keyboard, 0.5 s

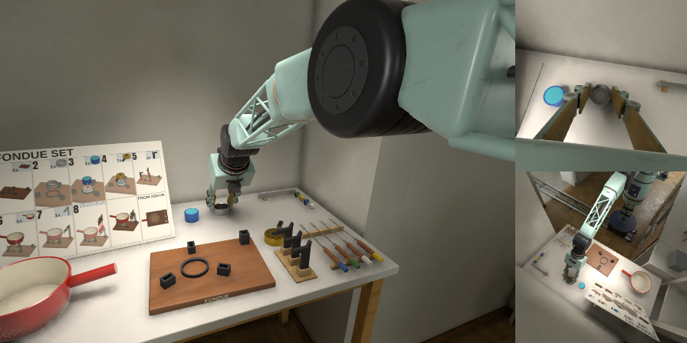R -115 440 882, -22 80 55, 93 0 37, 55. Camera 1200, 1 34 94, 100 -3 0

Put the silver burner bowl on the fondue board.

> a1 r27 s4 q1 x10
